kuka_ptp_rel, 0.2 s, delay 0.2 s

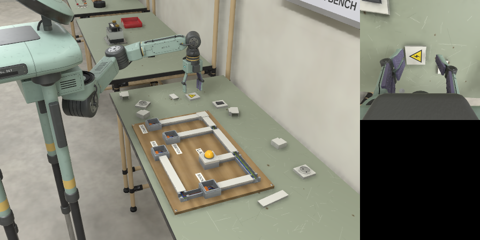R joints -50 97 81 77 -96 -101 66, 808 110 63, -1 -1 -100, -100 7 1, 71. Torso joints 612. Base. Camera -81 -1289 876, 43 74 -52, 86 -50 0

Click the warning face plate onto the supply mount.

PTP_REL {A1 -0.02, A2 -0.06, A3 0.04, A4 -0.04, A5 0.06, A6 0.06, A7 0.08}
